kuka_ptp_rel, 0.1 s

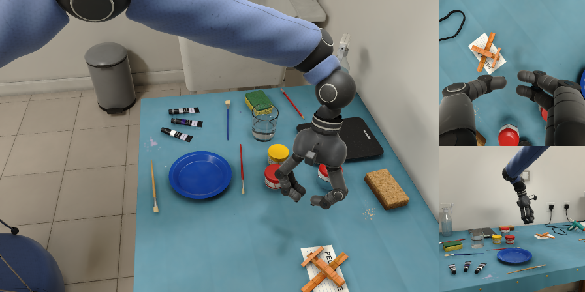R joints -47 136 -11 65 -62 49 -6, 610 -936 115, -32 -9 -94, -9 99 -6, 18, tips 0 -21 159, 15 19 160, -15 19 160. Torso joints 520. Camera 78 -1113 817, 55 44 -71, 62 -79 -1

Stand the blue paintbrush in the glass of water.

PTP_REL {A1 1.54, A2 0.15, A3 1.46, A4 3.09, A5 0.59, A6 -2.49, A7 1.41}
GRIP(17.1)
